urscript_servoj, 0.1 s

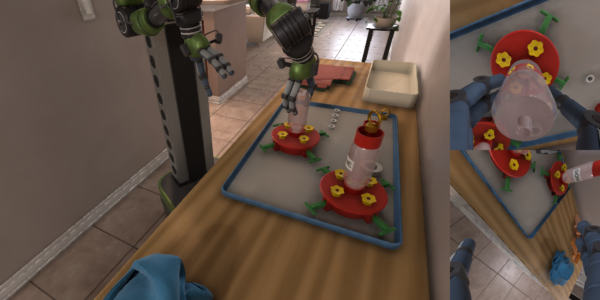R joints -8 -7 119 7 -111 8, 492 -150 228, 64 11 -76, 77 -4 64, 126, tips 0 -75 146, 12 74 147, -12 74 147. L joints -24 40 40 -35 -100 -60, 627 49 145, 1 0 -100, -10 100 0, 49, tips 0 34 145, 12 -32 146, -12 -32 146. Torso joints 839. Base. Camera 1126 -529 510, -70 43 -57, 55 83 -5
servoj([-0.1366, -0.1246, 2.0723, 0.1166, -1.9326, 0.1349]) # right
rq_move(0) # right
set_thumb([0.000, -0.075, 0.146]) # right
set_index([0.012, 0.074, 0.147]) # right
set_middle([-0.012, 0.074, 0.147]) # right
servoj([-0.4136, 0.6955, 0.7005, -0.6072, -1.7393, -1.0521]) # left
rq_move(155) # left
set_thumb([0.000, 0.034, 0.145]) # left
set_index([0.012, -0.032, 0.146]) # left
set_middle([-0.012, -0.032, 0.146]) # left
set_torso([0.839])
set_base([0.000, 0.000, 0.0000])

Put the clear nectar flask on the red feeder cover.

servoj([-0.4136, 0.6920, 0.6977, -0.6120, -1.7250, -1.0630]) # left
rq_move(186) # left
set_thumb([0.000, 0.019, 0.142]) # left
set_index([0.012, -0.020, 0.143]) # left
set_middle([-0.012, -0.020, 0.143]) # left
set_base([0.000, 0.000, 0.0002])
